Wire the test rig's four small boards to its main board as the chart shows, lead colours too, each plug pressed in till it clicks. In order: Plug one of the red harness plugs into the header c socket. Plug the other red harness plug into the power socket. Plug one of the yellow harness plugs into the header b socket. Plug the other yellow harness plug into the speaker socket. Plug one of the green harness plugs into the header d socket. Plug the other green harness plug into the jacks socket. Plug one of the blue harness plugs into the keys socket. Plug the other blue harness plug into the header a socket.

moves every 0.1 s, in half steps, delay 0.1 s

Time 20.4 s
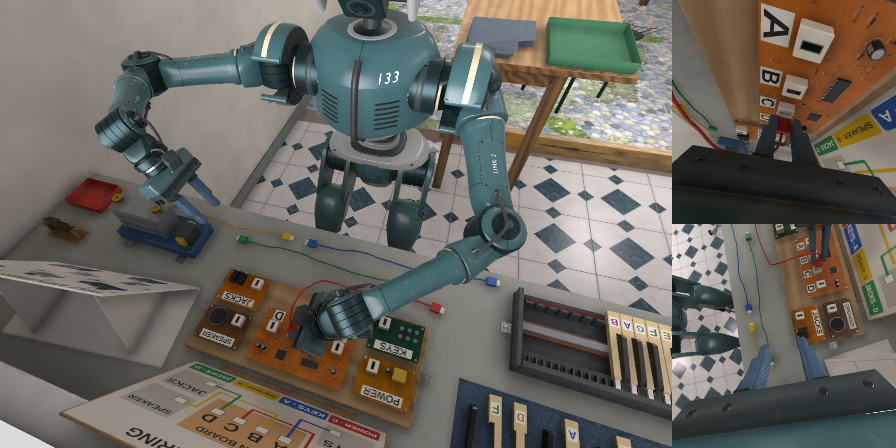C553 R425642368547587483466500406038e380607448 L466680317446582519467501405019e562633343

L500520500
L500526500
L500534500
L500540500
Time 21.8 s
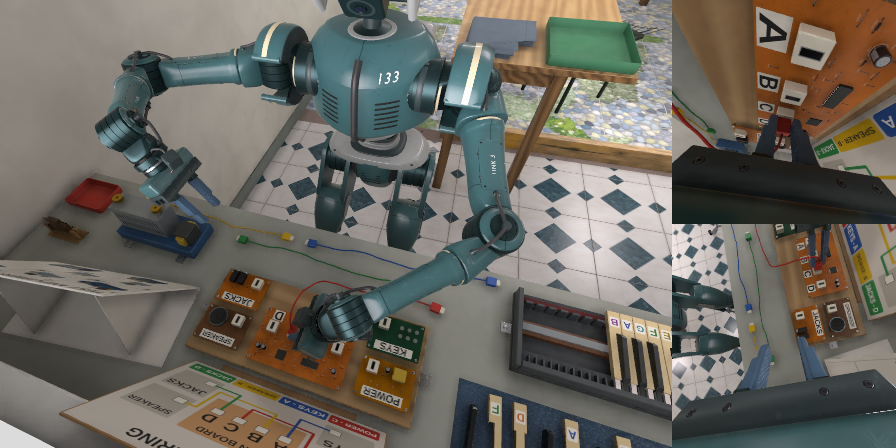C553 R425642368547587483466500406038e380607448 L466682317445581519467500406019e562634344

hold
hold
L500500500500500500514
hold
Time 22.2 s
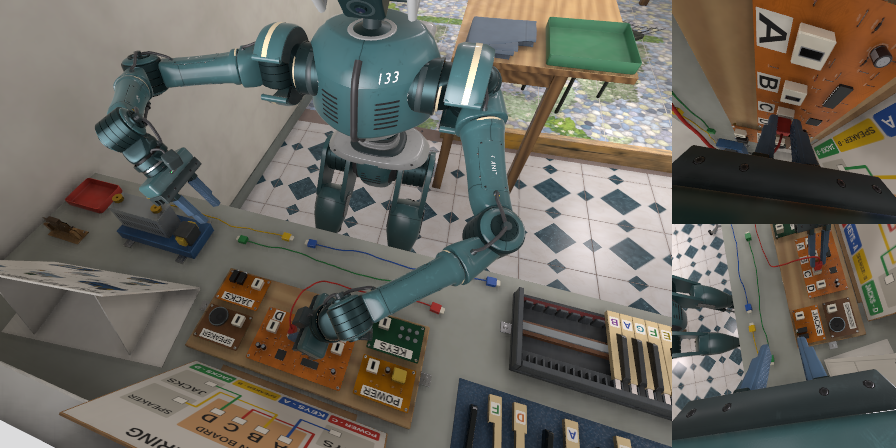C553 R425642368547587483466500406038e380607448 L466682317445581519467500406020e562634344

hold
hold
hold
R514504497 L506488498
R532508493499500498500 L515468495502500499500
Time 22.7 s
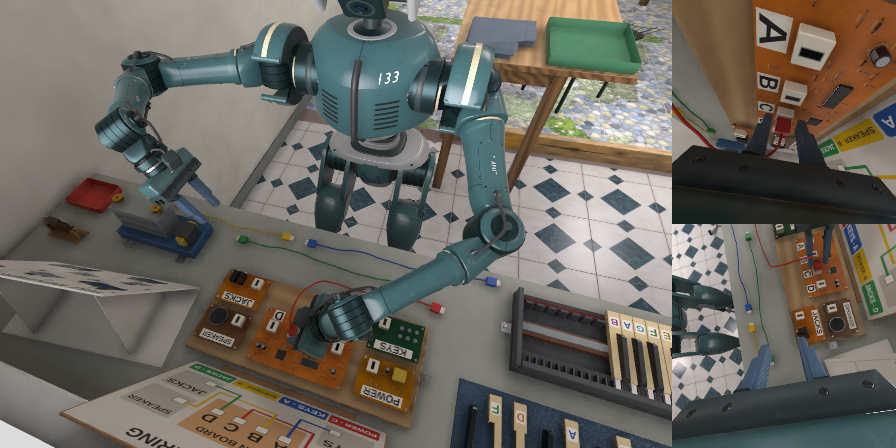C553 R425642368547587483466500406038e380607448 L467682317445581519467500406033e562634344

R562516484497502492500 L528436490
R587524476493506486500 L540410486
R605528473490508478500 L548390485
R613528471489508474500 L550384486500502500505
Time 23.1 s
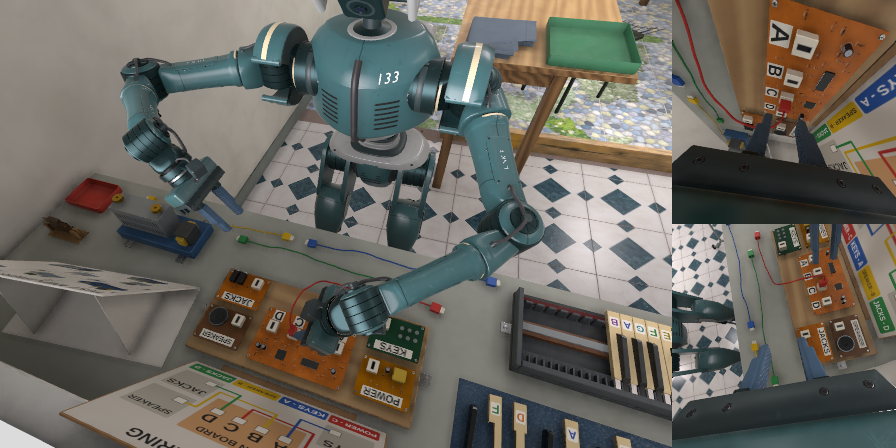C553 R440646364553582479464499407038e380609444 L473667315445581520467501405033e568629342

R615528470488508472500e509526461 L563396493492512501500
R616530469487508471500e511524458 L580414497482526504500
R617530471487508471500e518532449 L585440502470548511500
R617530471488508472500 L578468504457568515500
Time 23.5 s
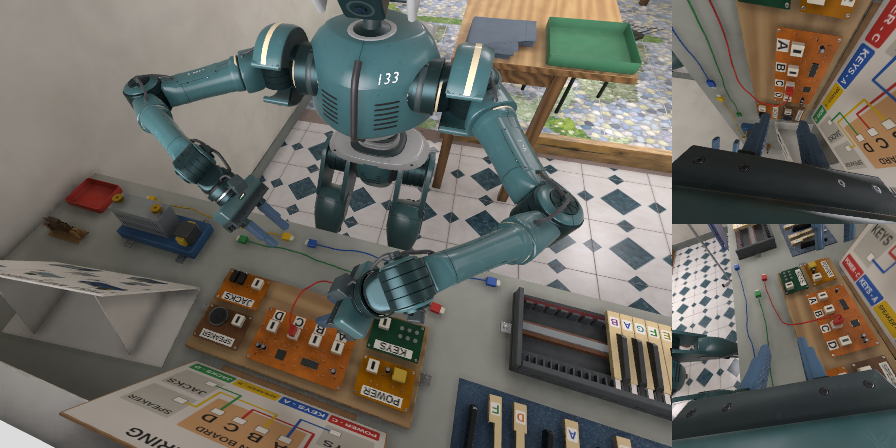C553 R465652357567568469459500409038e382614435 L488646314446582519456491411038e579619341

R618530469491506480500 L570486505450578515500
R620532468496504489500 L566494506448580516500
R620532468 L566498506450582515500
R620532468 L566500506450582515500
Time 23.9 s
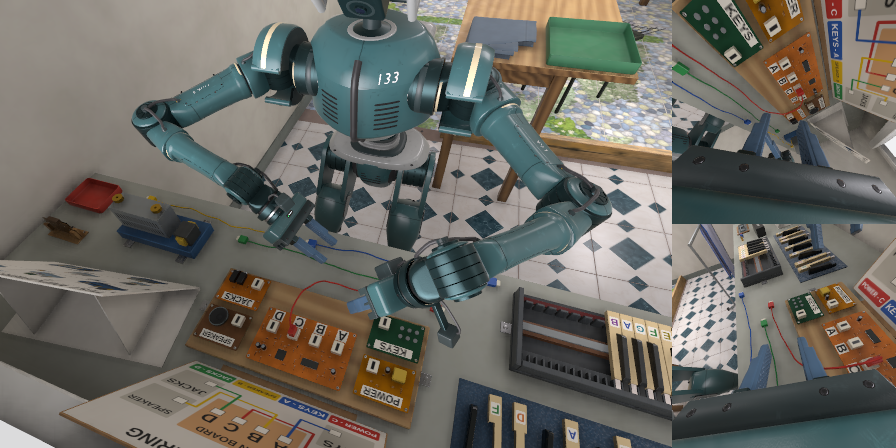C553 R490658351573558464456501410038e389621420 L503642315447583519420458458038e591619344

R620534468 L564500507451582517500
R620538468e590534417 L565500509451582517500
R616542468498502501500e595536428 L564498507451582517500
R611548467e600542441 L564498507450582515500
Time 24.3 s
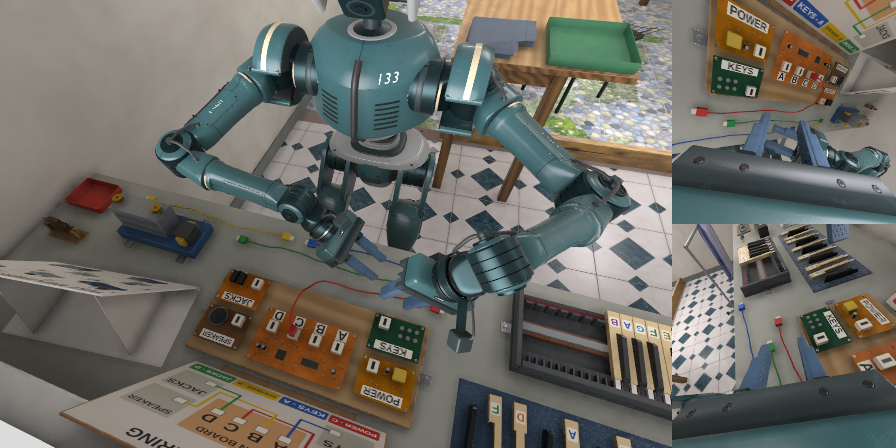C553 R516666344574557464456501410038e406628400 L517642317449584519420446527038e601620349

R596552470e591542457 L564500507450582515500
R578552475 L564500507452582515500
R551546482 L564498507453582517500
R529536487 L565498509453584517500
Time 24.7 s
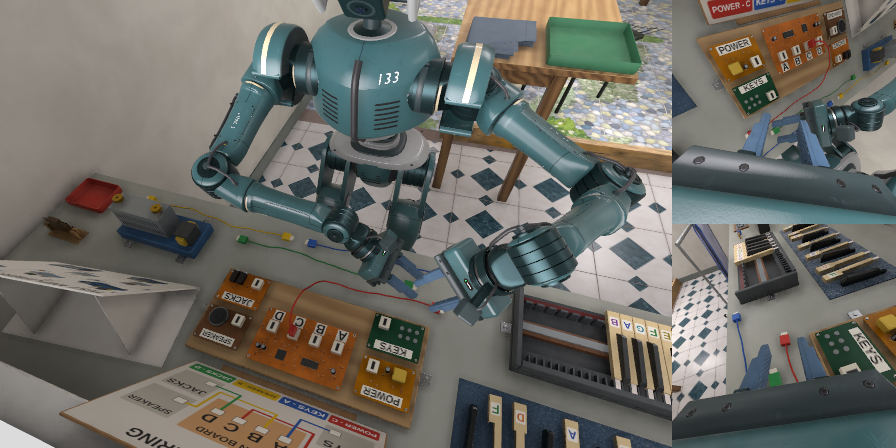C553 R535676339573557464455501410038e425636390 L531642318451585518460460582038e610621355

R512526492 L567498508454582514500
R507518495 L570498507456580513500
R503510497 L570498507464566511500
R501506497 L567500508475546509500
